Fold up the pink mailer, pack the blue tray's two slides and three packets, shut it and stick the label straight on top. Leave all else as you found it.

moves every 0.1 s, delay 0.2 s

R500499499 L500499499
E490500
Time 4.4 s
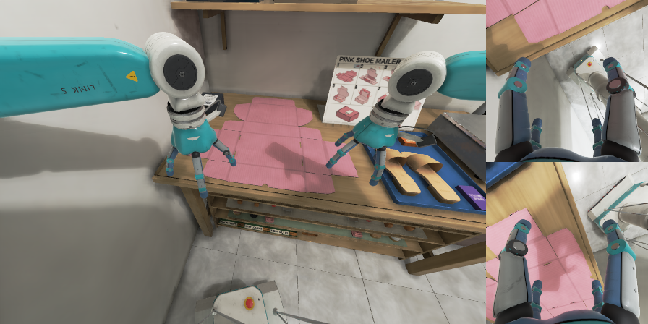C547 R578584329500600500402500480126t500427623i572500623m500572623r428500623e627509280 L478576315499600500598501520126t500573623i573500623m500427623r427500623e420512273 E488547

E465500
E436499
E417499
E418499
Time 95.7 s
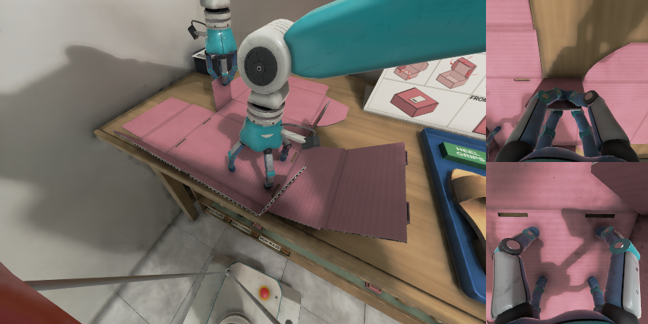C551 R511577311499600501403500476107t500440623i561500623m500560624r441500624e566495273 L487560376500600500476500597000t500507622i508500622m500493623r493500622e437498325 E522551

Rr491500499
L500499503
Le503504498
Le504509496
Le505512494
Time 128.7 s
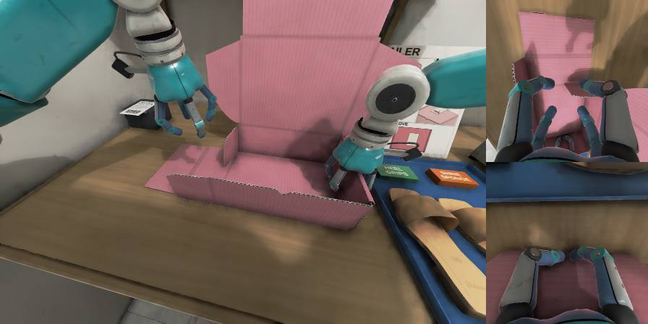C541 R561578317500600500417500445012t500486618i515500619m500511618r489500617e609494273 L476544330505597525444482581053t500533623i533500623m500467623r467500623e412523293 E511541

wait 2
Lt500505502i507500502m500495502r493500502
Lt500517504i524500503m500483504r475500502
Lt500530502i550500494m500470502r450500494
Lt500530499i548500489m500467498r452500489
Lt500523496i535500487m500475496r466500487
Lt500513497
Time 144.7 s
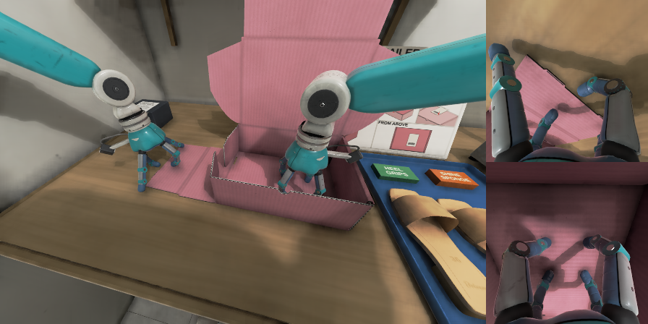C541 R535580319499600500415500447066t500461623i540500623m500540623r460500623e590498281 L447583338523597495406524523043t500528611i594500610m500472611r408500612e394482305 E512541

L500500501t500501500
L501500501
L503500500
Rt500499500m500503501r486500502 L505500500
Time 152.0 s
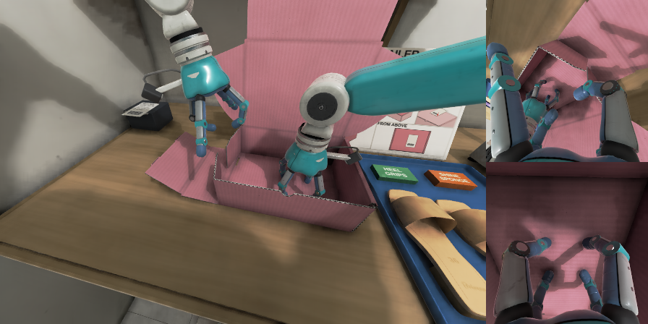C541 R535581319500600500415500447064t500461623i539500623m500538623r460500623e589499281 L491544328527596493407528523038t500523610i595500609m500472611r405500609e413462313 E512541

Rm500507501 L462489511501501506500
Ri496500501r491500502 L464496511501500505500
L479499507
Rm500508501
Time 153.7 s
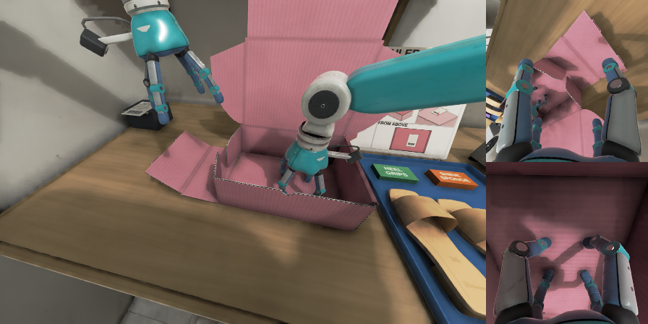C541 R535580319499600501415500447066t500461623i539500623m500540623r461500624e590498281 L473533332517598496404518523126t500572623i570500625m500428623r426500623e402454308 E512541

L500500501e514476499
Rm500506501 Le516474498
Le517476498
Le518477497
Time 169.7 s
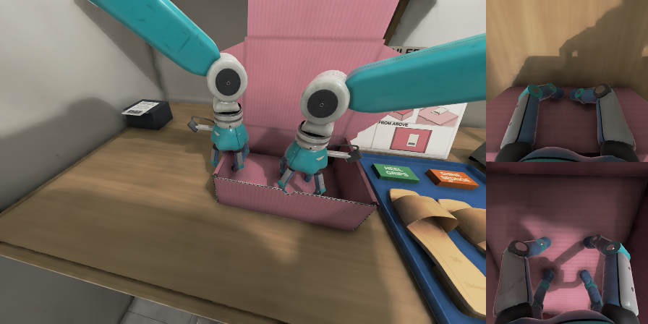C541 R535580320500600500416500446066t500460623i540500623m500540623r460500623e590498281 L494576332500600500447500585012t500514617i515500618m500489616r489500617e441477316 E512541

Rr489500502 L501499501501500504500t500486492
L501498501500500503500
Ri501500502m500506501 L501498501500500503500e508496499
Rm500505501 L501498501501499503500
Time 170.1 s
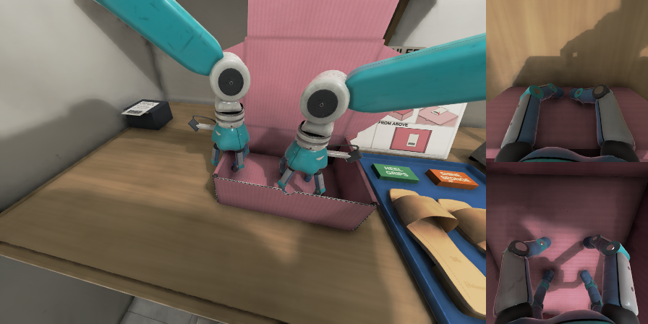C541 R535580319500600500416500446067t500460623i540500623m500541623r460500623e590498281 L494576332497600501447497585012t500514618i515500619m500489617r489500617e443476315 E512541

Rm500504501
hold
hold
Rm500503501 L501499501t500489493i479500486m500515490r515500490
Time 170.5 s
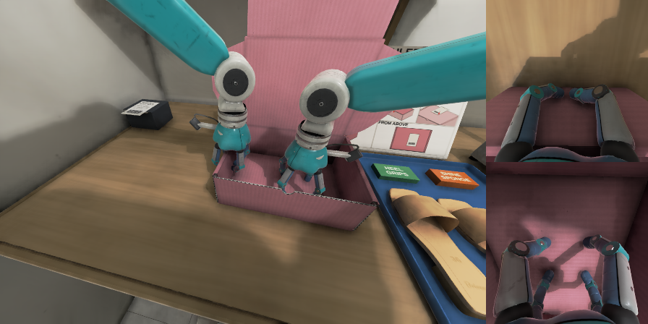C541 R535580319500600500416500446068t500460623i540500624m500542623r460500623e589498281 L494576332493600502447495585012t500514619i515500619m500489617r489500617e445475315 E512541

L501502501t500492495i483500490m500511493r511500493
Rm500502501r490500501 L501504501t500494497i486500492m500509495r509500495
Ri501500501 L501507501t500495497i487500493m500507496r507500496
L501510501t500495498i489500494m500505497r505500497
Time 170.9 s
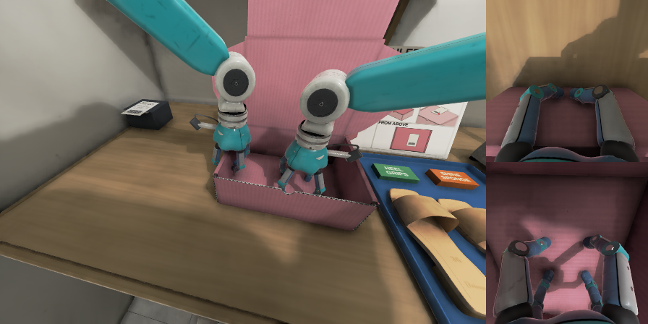C541 R535580320500600500416500446068t500460623i540500624m500542623r460500623e590498281 L494576332493600502447495585013t500515619i515500619m500489617r489500617e445476315 E512541

Rm500501501 L500511501499500500500t500496498m500504498r504500498
L500512501t500497499i490500496
R500516497 Li491500496m500503499r503500499
Rm500500501 L501511500
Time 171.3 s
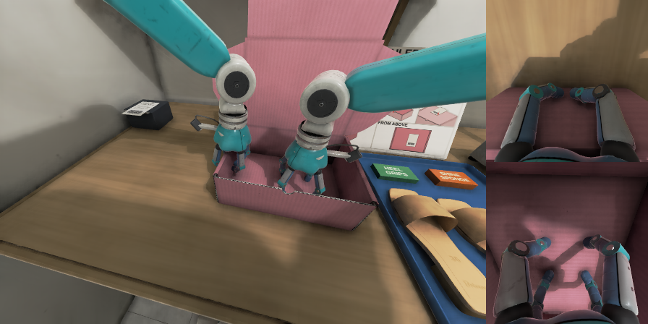C541 R535580320499600500416500446068t500460623i540500623m500542623r460500623e590498281 L494577333493600502447495585013t500515618i515500619m500489617r489500617e446477315 E512541

L500511500
Rm500499500 L500511500t500498499i492500496m500503499r503500499
L501510499i492500497
L501511499
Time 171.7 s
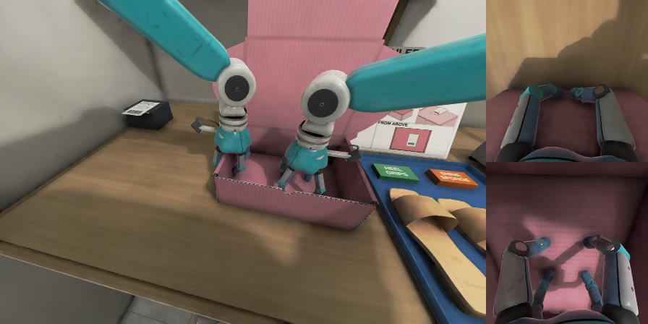C541 R535580320499600500416499446068t500460623i540500623m500542623r460500623e590498281 L494578333493600502447495585013t500515619i515500619m500488617r488500617e446478315 E512541

Rm500498500 Lr502500499
Rm500498501
hold
Rm500497501
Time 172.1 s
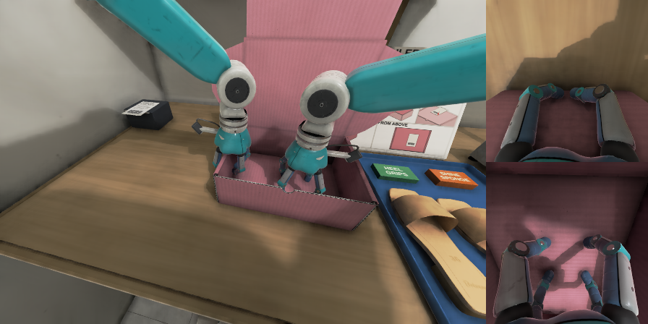C541 R535580320500600501416500446068t500460623i540500623m500542623r460500623e590498281 L494579333493600502447495585014t500515618i515500619m500488617r488500617e446479315 E512541

E494500
Rm500496501 E474500
E442500
E410500
Ri501500502m500495500r491500501 E388500
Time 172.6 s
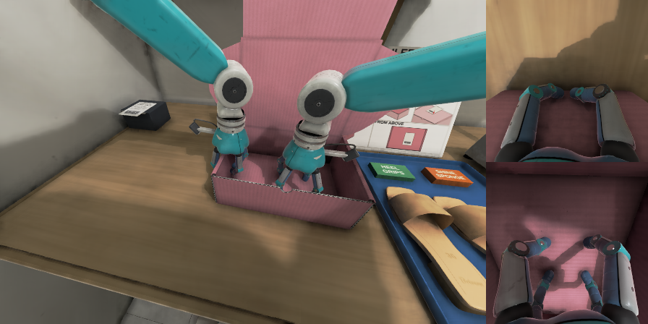C541 R533580321499600500417500444068t500460623i540500623m500542623r460500623e588498284 L491579333493600502444495583014t500515618i515500619m500488617r488500617e444479313 E510541

E384500
E399500
Rm500494500 E430500
hold
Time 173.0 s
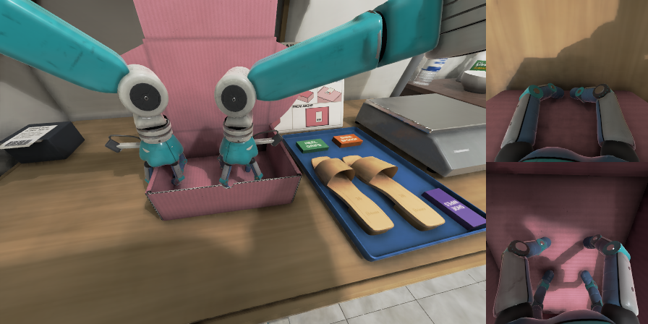C541 R493580325499600500448500415068t500460623i540500623m500542623r460500623e559498315 L451579319493600499415495553014t500515618i515500619m500488617r488500617e415479282 E485541

Rr491500502
Rm500493501
hold
hold
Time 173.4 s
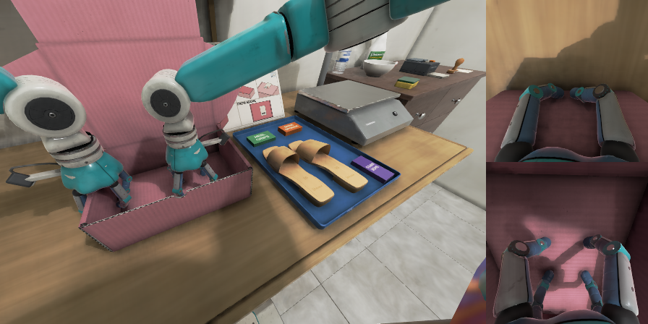C541 R471580321499600500469500405068t500460623i540500623m500542623r460500623e538498326 L431579305493600497405495531014t500515618i515500619m500488617r488500617e406479260 E472541

Ri501500502m500492500
Li493500497m500502499
R502502497 L501509499t500499500i496500499m500501500r501500500
R502479498m500491500 L501507500t500501500i500500501m500499500r499500500
R500457499m500498500r494500501 L500505500t500502500i502500500m500498500r498500500
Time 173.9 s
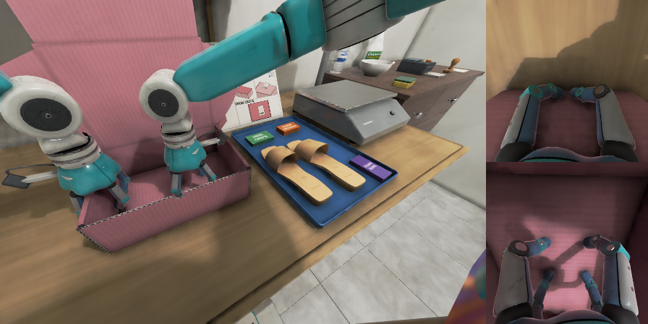C541 R471580320499600500470500405067t500460623i539500623m500540624r459500623e538498326 L431579304493600497405495531014t500515618i515500619m500488617r488500617e406479259 E471541

R500444501i499500499m500504500r505500499 L500503499t500503500i503500500m500497500r497500500
R505448500r508500498 L500502498t500504501i504500500m500496501r496500501
R513456500 L499500498t500510502i511500502m500487503r488500503
R527470500499500499500i500500499r504500499e524479511 L499492498t500511503i512500503m500482505r482500505
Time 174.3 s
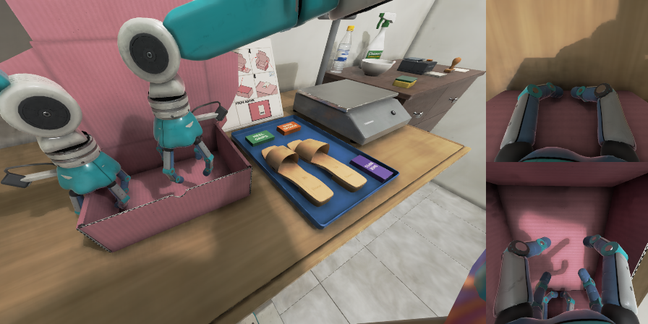C541 R472562319499600500470500405063t500460623i540500624m500536623r454500624e540490329 L431578304494600497405495531019t500518619i518500619m500486617r486500617e406478259 E471541

R542484500498500498500m500502500 L500481498t500510503i511500503r485500505
R552494500 L501469498t500507502i507500502m500491503
R555497500498499499500m500501500 L501460498i504500501
R556497500498499499500 L499458497i503500501m500498501r498500501
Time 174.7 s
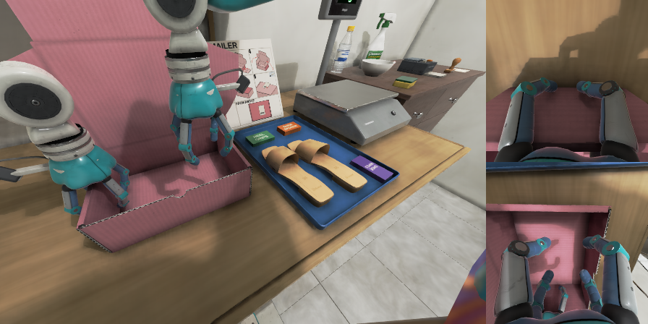C541 R486552319501600499470499405066t500460623i540500623m500539623r460500623e552481334 L431573304494600497405495531046t500529622i529500622m500470622r470500622e405475258 E471541

R555497500498500499500 L496460494t500501501e490469491
R554497500498500498500 L491467489500500499500e488470488
R553498500498499498500t500499500i501500500m500501500r499500500 L484474484t500501500e482478483
R551504499498499499500t500491500i510500500m500510500r491500500 L477482478501500498500e475484476
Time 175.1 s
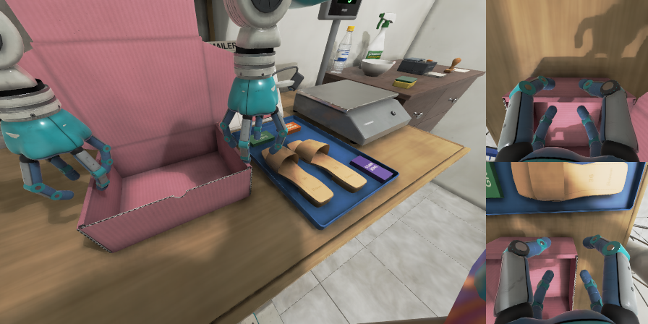C541 R509551320502600496470497405066t500460623i540500623m500540623r460500623e574478335 L430556302494600497405495531052t500532623i533500623m500468623r468500623e401463255 E471541

R548510500t500483500i518500500m500518500r483500500 L471487474502501497500e472486471
R546521500499500499500t500484500m500517500r484500500 L468491470501501497500
R541531500 L468492470501500497500
R528527500 L477495478
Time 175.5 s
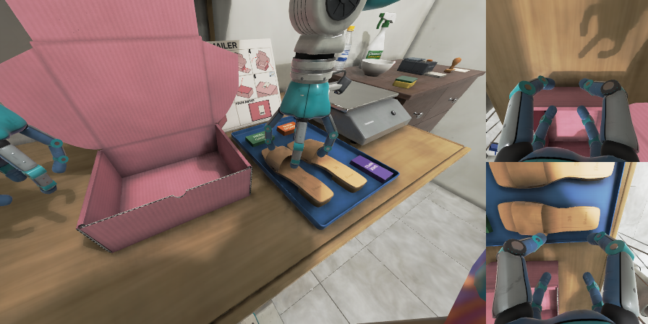C541 R531554320503600494471496404089t500448623i551500624m500551624r449500624e595474331 L419549293498600499405498531053t500533623i533500623m500467623r467500623e391454245 E471541

R512512500 L490497490500500499500
R503502500i501500500r499500500
hold
hold
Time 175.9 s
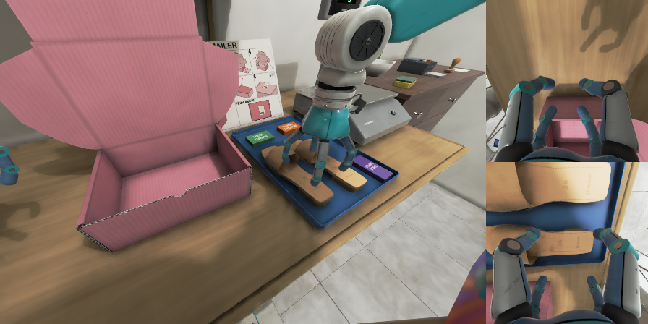C541 R541563320504600494471495404102t500442623i557500623m500558624r443500623e604477327 L412547285500600500405500531053t500533623i533500623m500467623r467500623e382452234 E471541

hold
hold
R500499500 L501498498
hold
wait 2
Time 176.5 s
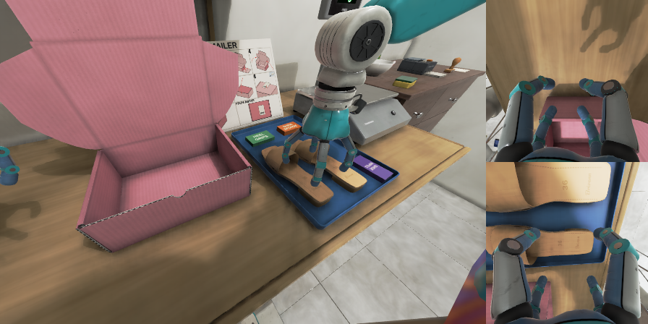C541 R541563320504600494471495404102t500442623i558500623m500558624r442500623e604477327 L412547285500600499405500531053t500533623i533500623m500467623r467500623e383452234 E471541

R499513503500496500500
R498526506500493500500
R498527505500495500500
R499521502
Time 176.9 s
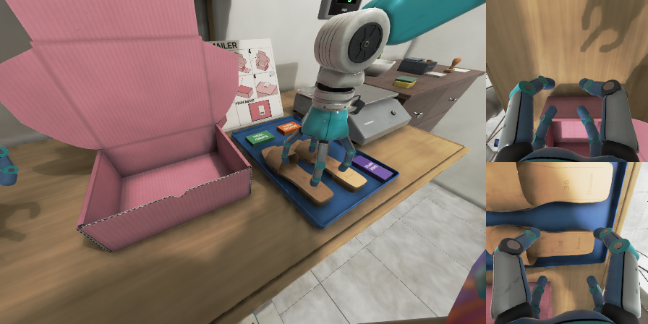C541 R541565321504600494473495404102t500442623i558500623m500558624r442500623e603478328 L412547285500600500405500531053t500533623i533500623m500467623r467500623e382452234 E471541

R500518499
R501516499
R501510499
hold
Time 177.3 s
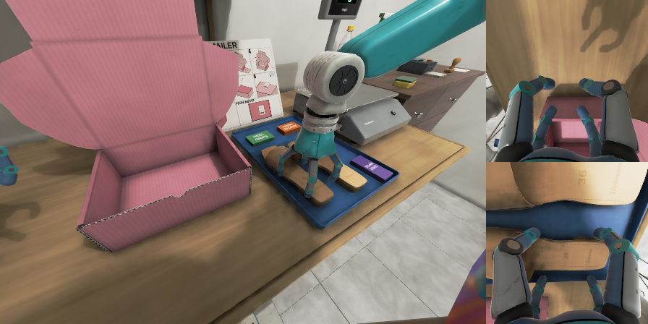C541 R540575322504600494478495403102t500442623i558500623m500558624r442500623e600485328 L412547285500600500405500531053t500533623i533500623m500467623r467500623e382452234 E471541

hold
Rt500501500i496500500m500497500r504500500
Ri489500500m500489500r512500500
Ri488500500
Ri488500500m500489500r501500500
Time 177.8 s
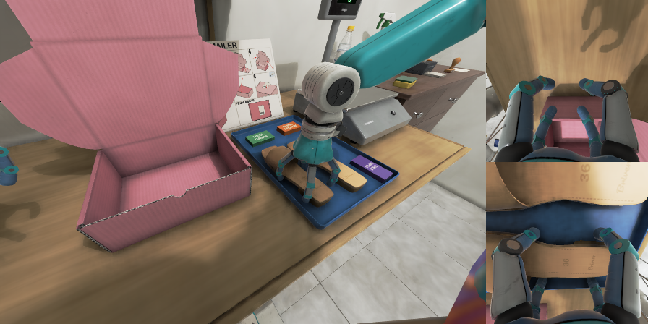C541 R540578322505600494477495403103t500442623i557500623m500558624r443500623e599487328 L412547285500600500405500531053t500533623i533500623m500467623r467500623e382452234 E471541

Rt500502501i499500500m500500499r501500500
Rt500511501i492500500m500491500r512500500
Rt500519500i482500497m500481497r525500497
Rt500523499i474500495m500473495r531500495
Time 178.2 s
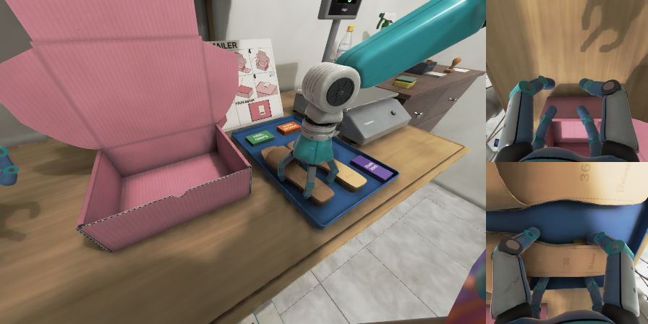C541 R540578322505600494477495403093t500441623i547500623m500547623r447500623e599487328 L412547285500600500405500531053t500533623i533500623m500467623r467500623e382452234 E471541

Rr530500495
Rm500476495
hold
Rm499477495
hold
R500495500e498494502
R500476500
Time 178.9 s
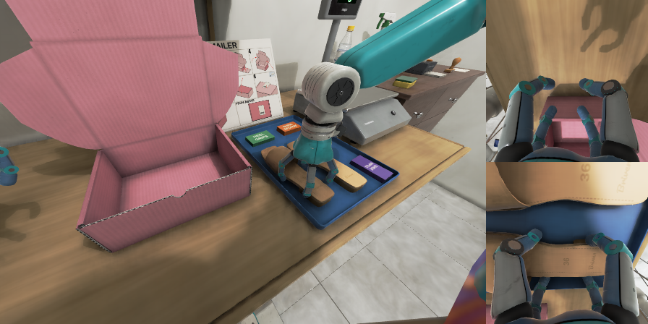C541 R540578322504600494477495403087t500444623i544500623m500545623r450500623e599487328 L412547285500600500405500531053t500533623i533500623m500467623r467500623e382452234 E471541

R499456501m499477496
R496453504500505501500m499477496
R490461508500512501500m499477496
R483472514500522501500m498477495r529499495
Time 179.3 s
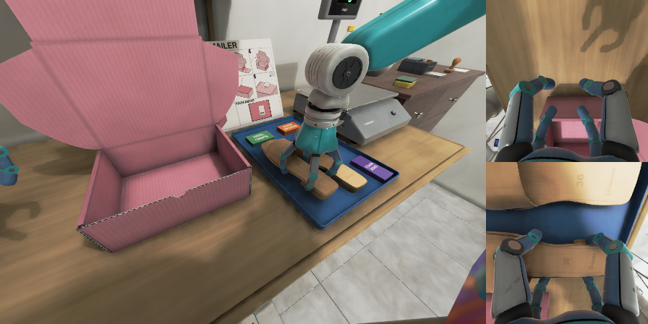C541 R540569322504600494477495403086t500444623i544500623m500545623r450500623e601480328 L412547285500600499405500531053t500533623i533500623m500467623r467500623e383452234 E471541

R478481518501530502500i477499495m498477495r529499495
R475486520501533502500i477499495m498477495r529499495
R474487520501534502500i477499495m498477496r529499495
R473488519501534503500i477499495m498477496r529499495
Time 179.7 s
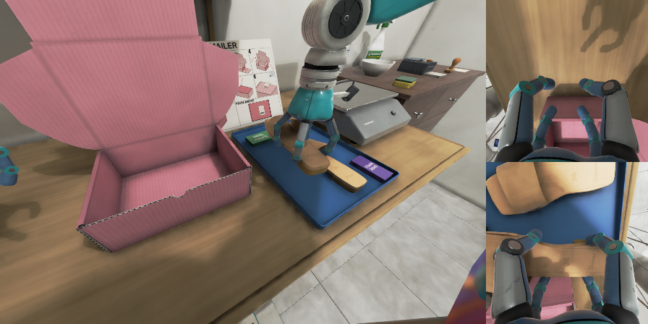C541 R533557328500600494449495414086t500445623i544500623m500545623r450500623e600475329 L412547285500600500405500531053t500533623i533500623m500467623r467500623e383452234 E471541

R473489516501533503500i477499495m498477496r529499495
R470490512501531502500i477499495m498477495r529499495e479502507
R467491508501528502500i477499495m498477495r529499495e472502508
R460493502501523501500i477499495m497477495r529499495
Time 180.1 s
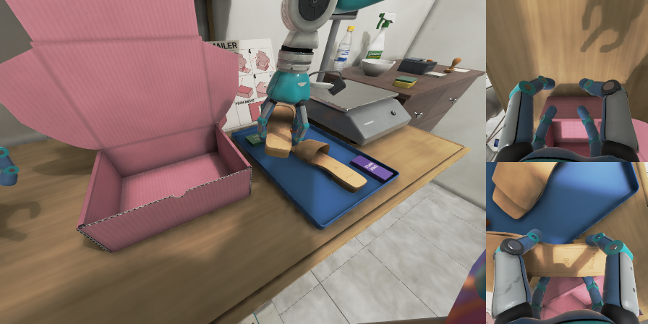C541 R521552336494600496414493449086t500445623i544500623m500545623r450500623e593476332 L412547285500600500405500531053t500533623i533500623m500467623r467500623e382452234 E471541

R454495496501517501500i477499495m497477496r529499495
R449496490501513501500i477499495m497477496r529499495
R449498486501512501500i477499495m497477496r529499495
R448498484501513501500i477499495m497477496r529499495
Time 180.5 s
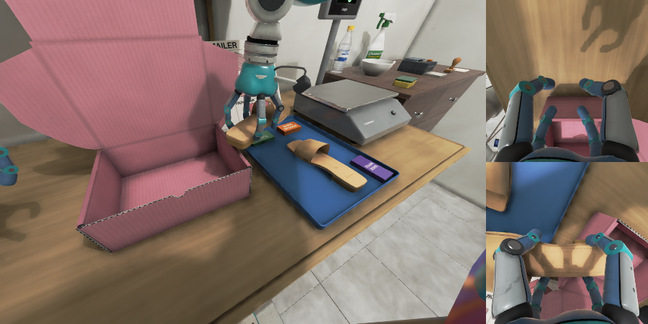C541 R504549338491600499402491482086t500445623i544500623m500545623r450500623e579478335 L412547285500600500405500531053t500533623i533500623m500467623r467500623e382452234 E471541

R449498484501513501500i477499495m497477495r529499495
R449498485501513501500i477499495m497477495r529499495e451503493
R448498484501513501500i477499496m497477496r529499495
R448498484501513501500i477499495m496477496r529499495
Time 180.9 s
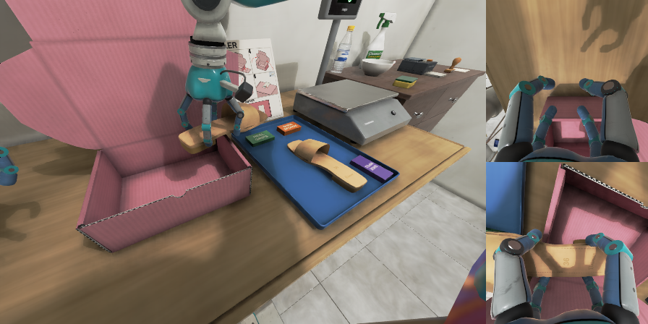C541 R481549332490600502400490501086t500445623i544500623m500545623r450500623e558482335 L412547285500600500405500531053t500533623i533500623m500467623r467500623e382452234 E471541

R448498485501513502500i477499495m496477496r529499495
R448498489501510502500i477499495m496477495r529499495
R452498492501507501500i477499496m496477496r529499495
R470498495i477499496m496477496r529499495
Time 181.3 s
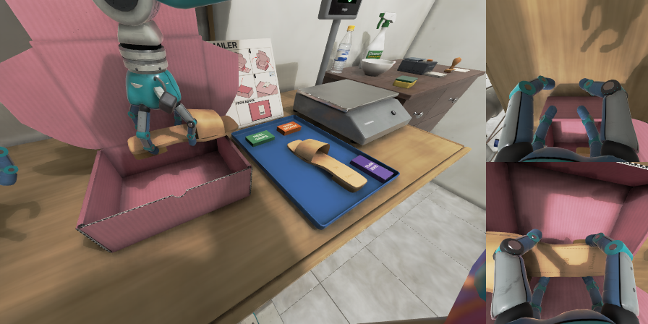C541 R459549326489599504403489520086t500445623i544500623m500545623r450500623e536484328 L412547285500600500405500531053t500533623i533500623m500467623r467500623e383451234 E471541

Ri477499495m496477496r529499495
Ri477499495m496477496r529499495
R502499500i477499495m496477495r529499495
R501502500i477499496m496477496r529499495
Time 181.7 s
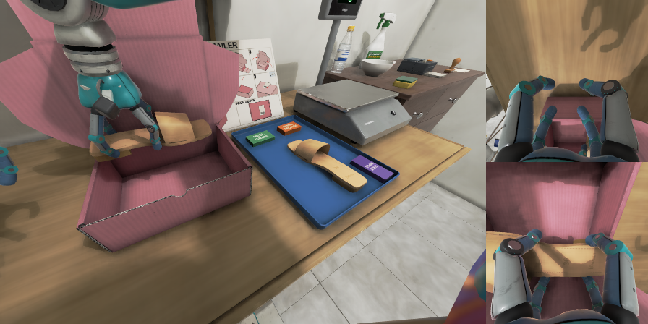C541 R445549323489599506404488526086t500445623i544500623m500545623r450500623e523485321 L412547285500600500405500531053t500533623i533500623m500467623r467500623e383451234 E472541

R505515503i477499496m495477496r529499495
R509531505i477499496m495477496r529499495e505515499
R508539504i477499496m495477496r529498495e501520495
R503540500i477499496m495477496r529498495e497521491
